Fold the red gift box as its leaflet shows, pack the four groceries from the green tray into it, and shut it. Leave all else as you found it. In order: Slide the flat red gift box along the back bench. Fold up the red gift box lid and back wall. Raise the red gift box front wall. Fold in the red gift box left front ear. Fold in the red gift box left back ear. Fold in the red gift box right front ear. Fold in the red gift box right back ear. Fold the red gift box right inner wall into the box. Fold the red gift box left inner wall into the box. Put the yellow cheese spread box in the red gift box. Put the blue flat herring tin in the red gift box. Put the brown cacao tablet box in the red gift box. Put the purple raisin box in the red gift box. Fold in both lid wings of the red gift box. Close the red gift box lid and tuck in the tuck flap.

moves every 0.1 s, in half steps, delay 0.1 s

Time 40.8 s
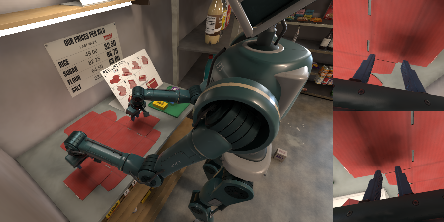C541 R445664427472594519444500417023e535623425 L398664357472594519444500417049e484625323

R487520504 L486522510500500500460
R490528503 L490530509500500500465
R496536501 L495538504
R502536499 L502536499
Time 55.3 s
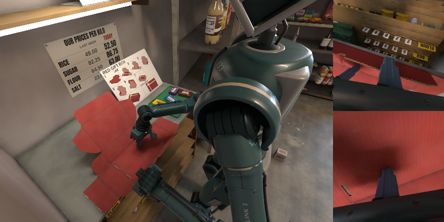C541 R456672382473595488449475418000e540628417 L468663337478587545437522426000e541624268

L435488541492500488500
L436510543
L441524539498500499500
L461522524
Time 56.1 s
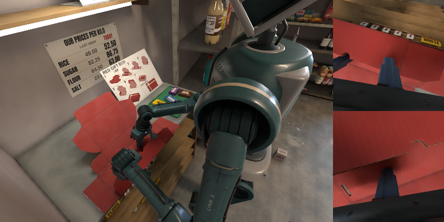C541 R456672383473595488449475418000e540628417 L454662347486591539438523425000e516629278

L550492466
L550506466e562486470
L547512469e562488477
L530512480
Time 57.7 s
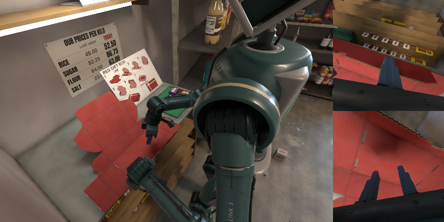C541 R474653378473596500515504401040e540628425 L467662337486591539439523424000e532625269

R565500461547408509500 L498502494
R557518461544414507500 L488504468494498502500
R544528468540428507500 L475504441489498504500
R515548489523456506500 L471506427487498504500
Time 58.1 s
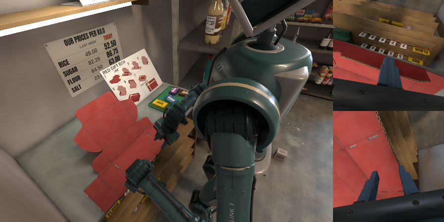C541 R486653371464593510564532430040e537624431 L466662335485592537439521424000e532624268

R491560505509482501460 L473506431488498502500
R487544512 L482504455492498500500
R495516504 L493500483496498501500
R500502500
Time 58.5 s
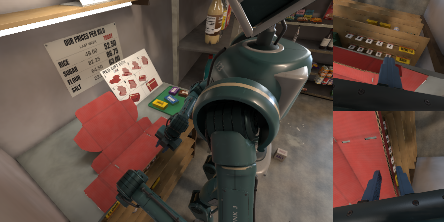C541 R486662371459591512575541448030e537624433 L461663322484594530440514422000e531620263

hold
hold
hold
hold
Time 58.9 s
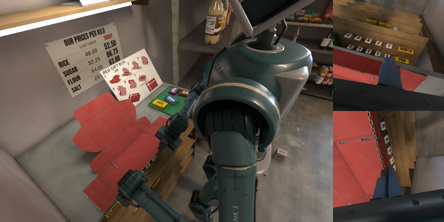C541 R486662371460591512575540448003e538624433 L461662322483594529440513421000e532620263

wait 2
R499500502499500498500 L497502505
R495500512493498492500 L479510525500492500500
R490500522488496483500 L462516545500484500500
R485500527485496479500 L469512537500486500500
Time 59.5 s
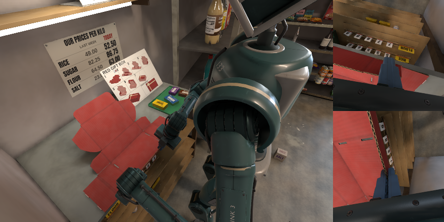C541 R486662372463593509577536447002e538624434 L458664325482594528443513419000e530621264

R485500527485496479500
R487500527485496479500 L500500500
R487498527485494478500
R486500529485494477500
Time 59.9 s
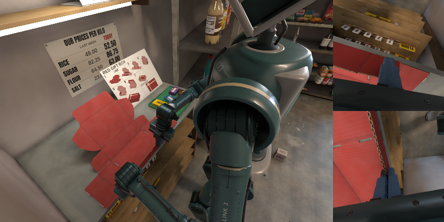C541 R483662378478598498583518448002e538623439 L456665328481594528447513417000e526624268

R489500526486496481500
R495500516492498488500
hold
R498500501
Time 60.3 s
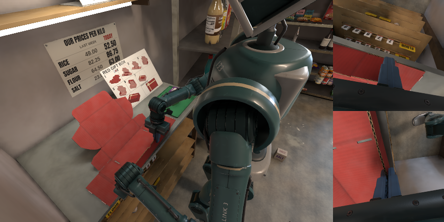C541 R481662382490599490586503450002e537621442 L456665328481594528447513417000e526624268

hold
hold
hold
R502500499
hold
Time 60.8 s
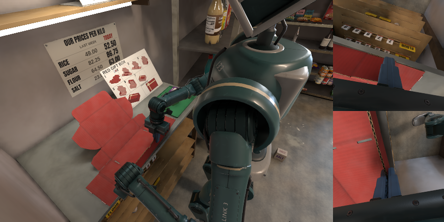C541 R481662382490599490586504449002e537621442 L456665328481594528447513417000e526624268

hold
hold
L463500524501504496500
R500500500 L430498553504506493500e413520550
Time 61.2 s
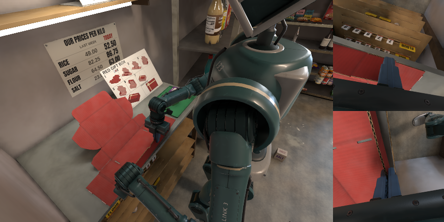C541 R481662382490599491586504450002e537621442 L455665329481594528446514417000e526624268

L430496580507504488500
L459498596508504485500
L500498601505504484500
L534498596505504482500
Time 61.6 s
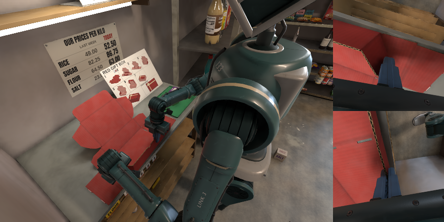C541 R481662382490599491586504448002e537621442 L444665346491594532445523420000e508628281

L570500571502502480500
L589500544501502483500
L566500517501500489500
L519502507
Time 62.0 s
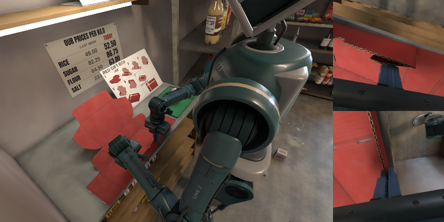C541 R482662382490599490586504450002e537621442 L458664359504594533447530421000e507632289

L461506516507500502500
L421510529514502504540
L403506519512504505540
L403504496506508505540
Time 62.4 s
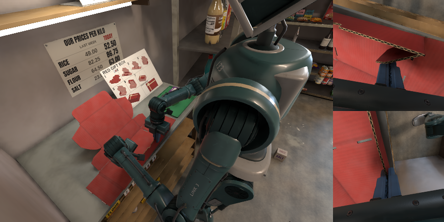C541 R481662382490599490586504449002e537621442 L449666363503592539446534423007e504632293

L410502461499514509540
L422500436491522513540
L428500434490536516540
L429502453492550515534
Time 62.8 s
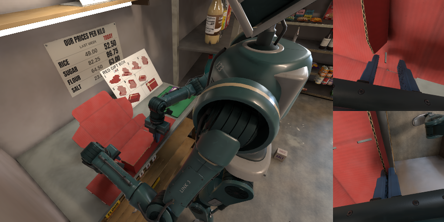C541 R481662382490599490586504449002e537621442 L433666356502593537437530428038e493627294

L429504467495560516500
L433502479496566516500
L444504488502568514500
L458506498506570513500
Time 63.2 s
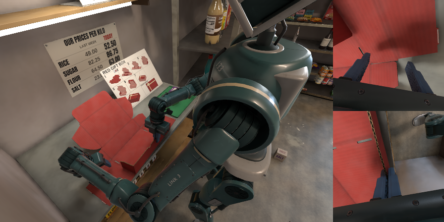C541 R481662382490599490586504449002e537621442 L417667348507595531409519464072e482619296

L470508505510570512500
L478508511512568511500
L488512516518566511500
L497512518522564512500
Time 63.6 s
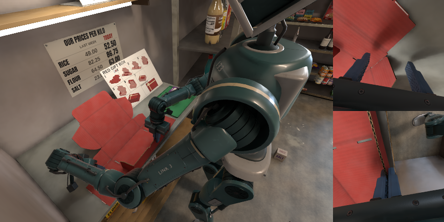C541 R481662382490599490586504449002e537621442 L411668349515593533401514508072e473612304

L509514522530556508500
L514512525533544505500
L512508517523526501500
hold
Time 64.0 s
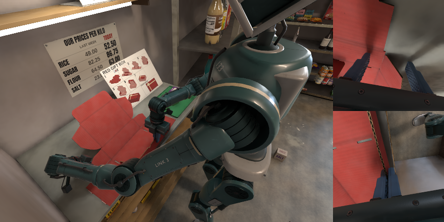C541 R481662382490599490586504449002e537621442 L413671354526586544413501550072e470609311

hold
L500500500500500500500
hold
hold
L502500499500500500460
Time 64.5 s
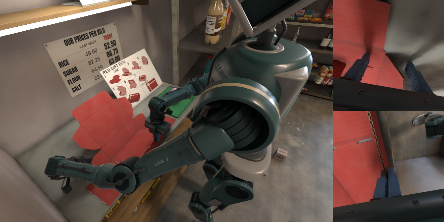C541 R481662382490599490586504449002e537621442 L413671354527585545414500551072e469608312

L504502499500500500460
L503502497500500500460
L505502496500500500460
R500500500 L505502496500500500460
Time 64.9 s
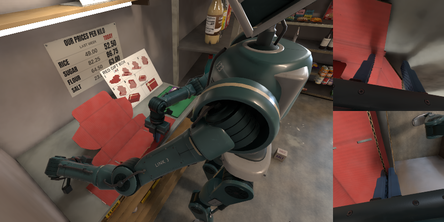C541 R481662382490599490586504450002e537621442 L414671354527585546414500552048e470609311

L505502496500500500460
L506500498500500500465
L506500498
L506500498
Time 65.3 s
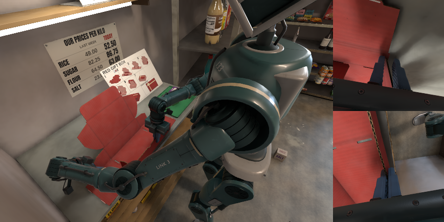C541 R481662382490599490586504449002e537621442 L415672353527585545414500551013e471610309

L503500497
hold
L504500499500496500500
L513500496497474497500
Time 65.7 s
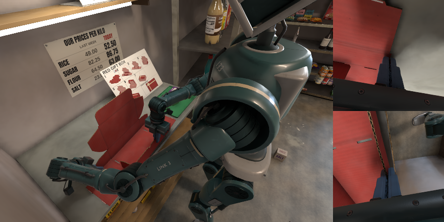C541 R481662382490599490586504449002e537621442 L415672353527585545414500551002e472611308

L525498492494450494500
L531498493493438492500
L532496496491436492500
L534496500492434494500
